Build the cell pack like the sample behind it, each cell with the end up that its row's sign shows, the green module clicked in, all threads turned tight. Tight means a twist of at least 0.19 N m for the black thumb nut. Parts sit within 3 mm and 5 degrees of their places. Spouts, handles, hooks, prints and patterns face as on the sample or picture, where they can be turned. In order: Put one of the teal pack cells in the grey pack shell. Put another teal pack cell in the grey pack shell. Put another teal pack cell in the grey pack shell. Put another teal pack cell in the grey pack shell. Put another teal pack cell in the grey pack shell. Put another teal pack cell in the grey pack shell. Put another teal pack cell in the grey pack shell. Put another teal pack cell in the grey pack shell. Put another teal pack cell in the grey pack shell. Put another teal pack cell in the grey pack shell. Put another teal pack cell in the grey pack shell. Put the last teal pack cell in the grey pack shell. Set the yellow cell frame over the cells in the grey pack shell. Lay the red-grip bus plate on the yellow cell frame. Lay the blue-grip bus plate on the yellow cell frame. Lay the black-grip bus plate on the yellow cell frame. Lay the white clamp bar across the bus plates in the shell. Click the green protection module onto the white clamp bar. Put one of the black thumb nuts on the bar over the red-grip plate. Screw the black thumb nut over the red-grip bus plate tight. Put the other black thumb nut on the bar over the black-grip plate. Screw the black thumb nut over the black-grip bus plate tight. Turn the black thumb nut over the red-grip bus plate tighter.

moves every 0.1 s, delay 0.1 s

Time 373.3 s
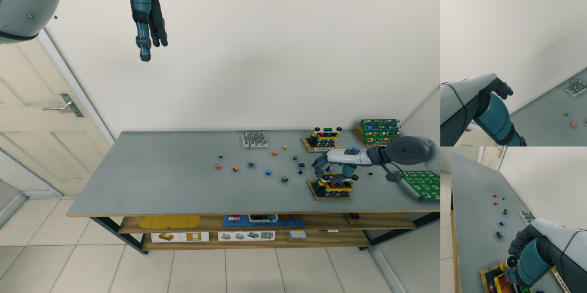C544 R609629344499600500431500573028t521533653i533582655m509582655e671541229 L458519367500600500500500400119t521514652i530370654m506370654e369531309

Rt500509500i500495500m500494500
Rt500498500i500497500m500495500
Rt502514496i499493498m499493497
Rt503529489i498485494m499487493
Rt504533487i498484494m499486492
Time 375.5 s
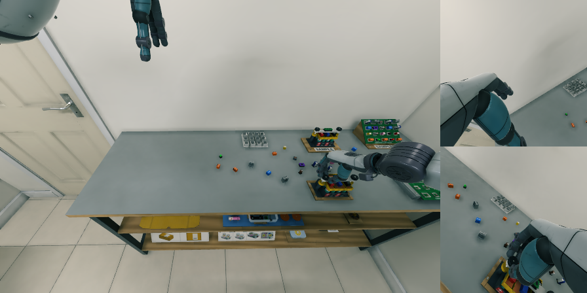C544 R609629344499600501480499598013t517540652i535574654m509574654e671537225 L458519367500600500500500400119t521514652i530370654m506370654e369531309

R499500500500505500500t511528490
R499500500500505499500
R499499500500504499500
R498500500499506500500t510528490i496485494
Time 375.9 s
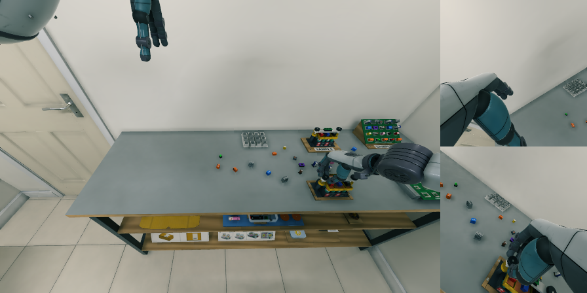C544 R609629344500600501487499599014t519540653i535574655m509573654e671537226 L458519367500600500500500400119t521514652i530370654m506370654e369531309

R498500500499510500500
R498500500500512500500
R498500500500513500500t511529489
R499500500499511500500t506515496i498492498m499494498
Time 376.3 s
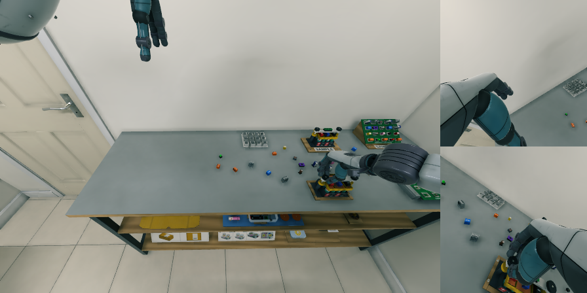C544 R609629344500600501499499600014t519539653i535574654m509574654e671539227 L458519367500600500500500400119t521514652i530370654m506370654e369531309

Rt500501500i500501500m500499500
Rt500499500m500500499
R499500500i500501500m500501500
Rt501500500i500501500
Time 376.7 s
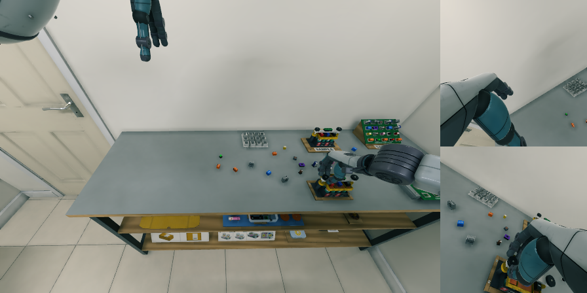C544 R609629344500600500509500600017t518538653i535575655m509574655e671540227 L458519367500600500500500400119t521514652i530370654m506370654e369531309

Rt501500500i500501500m500502500
Rt502496500i500505500m500506500
Rt503493499i499509499m500510499
Rt503493500i499508500m500510500
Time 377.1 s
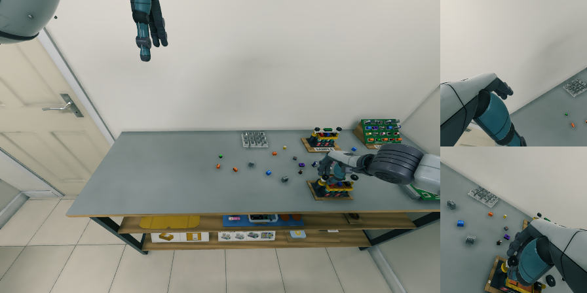C544 R609629344500600500509500600021t518536653i535577655m509577655e671540228 L458519367500600500500500400119t521514652i530370654m506370654e369531309

Rt502498500i499504500m500504500
hold
Rm500498500
R500500500500496500500
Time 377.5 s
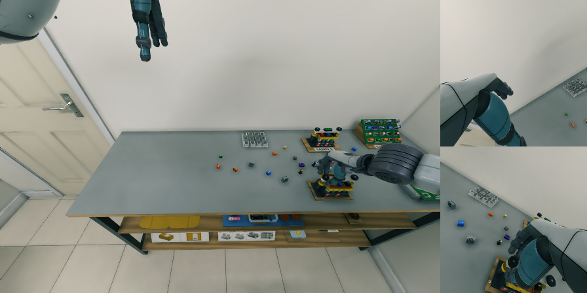C544 R608629344500600500509500600033t521531653i534584655m509585654e671540228 L458519367500600500500500400119t521514652i530370654m506370654e369531309

R500500500500488500500
R500500500501483500500
R501500500501481500500
R502500500500480500500
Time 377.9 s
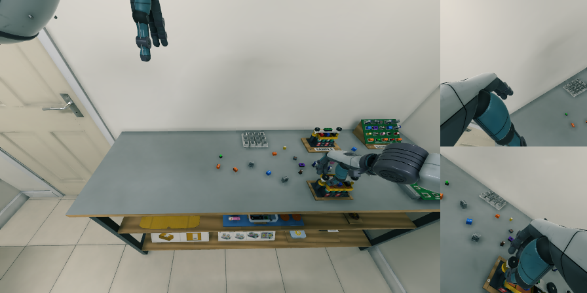C544 R608629344500600501491499600032t521532653i534584655m509584654e671539227 L458519367500600500500500400119t521514652i530370654m506370654e369531309

R501500500500480501500
R501500501500481501500
R500500501500481500500
R500500501500480500500
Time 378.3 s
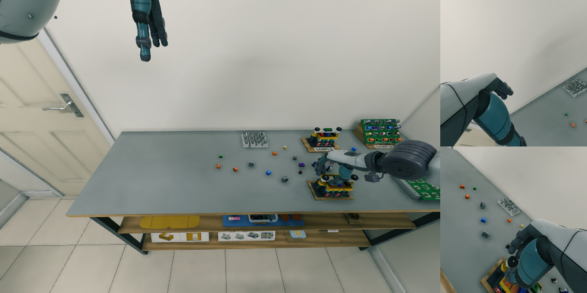C544 R609629344500600501464499593032t521532653i534584655m509584654e671537226 L458519367500600500500500400119t521514652i530370654m506370654e369531309

R501500500500480500500
R501500500500480500500
R501500501500481500500
R500500501499485500500
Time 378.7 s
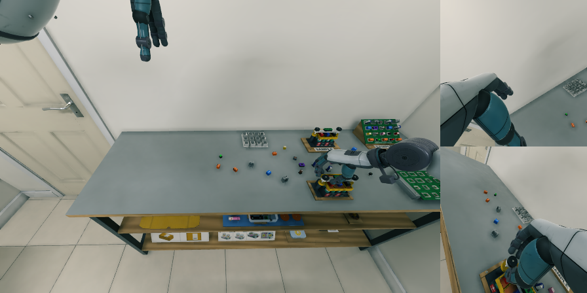C544 R609629344500600501439499579032t521532653i534584655m509584654e671539227 L458519367500600500500500400119t521514652i530370654m506370654e369531309

R500500500499492501500
hold
R500500499500500500500
hold
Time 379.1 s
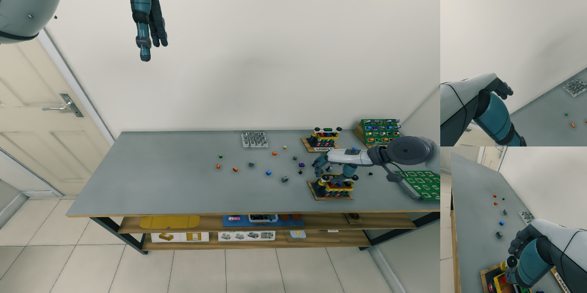C544 R609629344499600500431499572032t521532653i534584655m509584654e671541228 L458519367500600500500500400119t521514652i530370654m506370654e369531309

hold
R500502500
R500502500500500499500
hold
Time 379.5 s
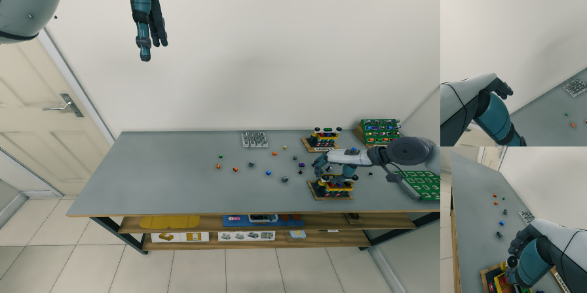C544 R609630344500600500431500572032t521532653i534584655m509584654e671541228 L458519367500600500500500400119t521514652i530370654m506370654e369531309

R499500500
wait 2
Rt500501500i500498500m500499500
Rt500504500i500495500m500495500
Rt500508500i500492500m500492500
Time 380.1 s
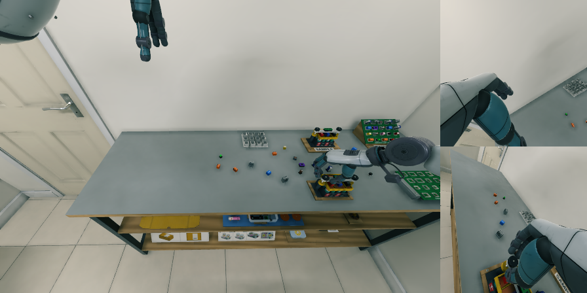C544 R609630344500600500431500572031t521532653i534584655m509584654e671541228 L458519367500600500500500400119t521514652i530370654m506370654e369531309

Rt500510500i500493500m500490500
Rt500506500i500495500m500495500
Rt500500499i500499500m501500500
Rt501514496i498493498m500494497
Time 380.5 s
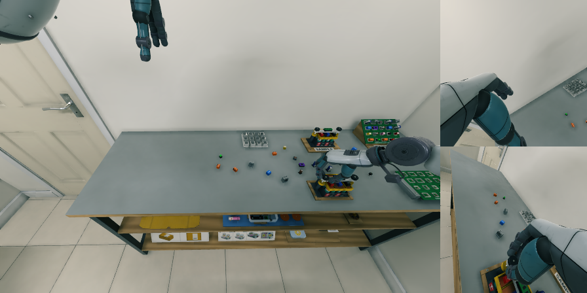C544 R609630344500600500431500572018t521538654i534577655m509576655e671541228 L458519367500600500500500400119t521514652i530370654m506370654e369531309

Rt503529489i497486494m499487493
Rt505540483i497480492m498481491
R500500500m498483491
Ri497481493m499482492
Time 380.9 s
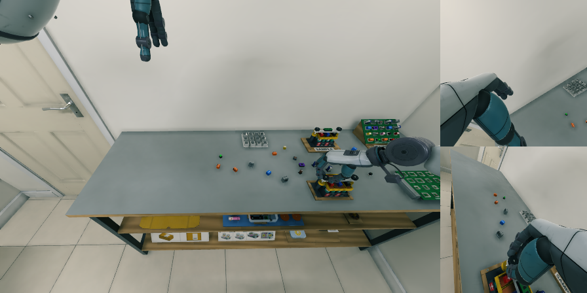C544 R609630344500600500431500572014t521540653i534575654m509574653e671541228 L458519367500600500500500400119t521514652i530370654m506370654e369531309

hold
R500499500500501500500m500483492
R499500500500508500500
R499500499500515500500
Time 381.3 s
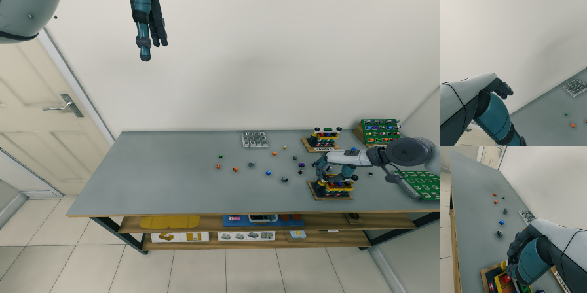C544 R609630344500600500432500574014t521540653i534575654m510574654e671541228 L458519367500600500500500400119t521514652i530370654m506370654e369531309

R499500499500518500500
R499500499500518500500
R499499500500517500500
R499500500500516500500
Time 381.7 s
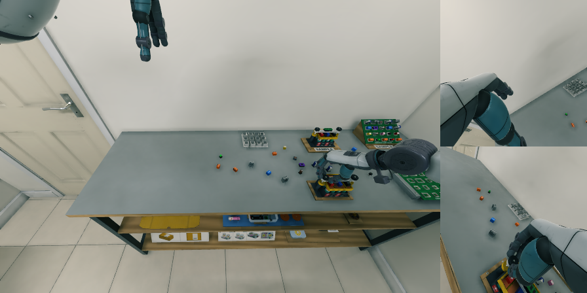C544 R609630344500600500453500588014t518541652i534574654m510575654e671538226 L458519367500600500500500400119t521514652i530370654m506370654e369531309

R499499500500515500500t510538484m498481491
R499499500500514500500
R499499500500513499500t513537484
R500499500500513499500t514536485i496484494
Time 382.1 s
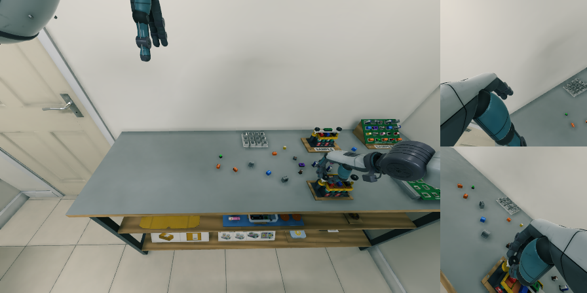C544 R608630344500600500472500596013t515541652i535573654m510575654e671537226 L458519367500600500500500400119t521514652i530370654m506370654e369531309

R500499500500510500500
R500499500500507500500t514534486i496485494m498482491
R499499500500505500500m498483492
R499499500500505500500t512533487
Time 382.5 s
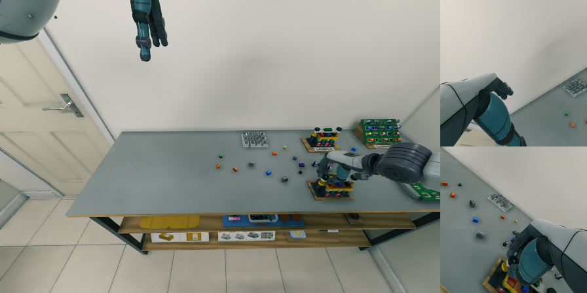C544 R609630344500600500484500599013t518540652i534574654m509575654e671537226 L458519367500600500500500400119t521514652i530370654m506370654e369531309

R499499500500505500500
R499499500500505499500
R499499500500508499500
R499499500500510500500t511534486
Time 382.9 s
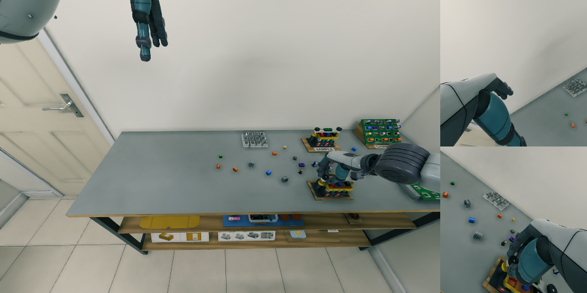C544 R609630344501600500491500600014t519540652i534574654m509574654e671538226 L458519367500600500500500400119t521514652i530370654m506370654e369531309

R499500500500509500500
R499500500500507500500
R499500500499506500500
R499500500499505500500t513534486
